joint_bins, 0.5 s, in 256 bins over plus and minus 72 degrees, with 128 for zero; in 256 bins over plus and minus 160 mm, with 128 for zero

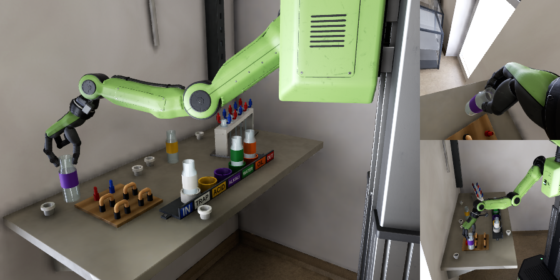R joints 48 -12 55 -66 -14, 711 -7 974, 1 0 -100, 94 35 1, 28, tips 15 24 124, 25 67 125, 7 68 125, -11 43 56. Torso joints 791. Base. Camera 29 759 1344, 31 -89 -33, -95 -31 -4

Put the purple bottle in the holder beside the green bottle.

100 137 182 104 135 35 128 128 128 128 128 128 128 128 128 128 128 128 128 128 128 128
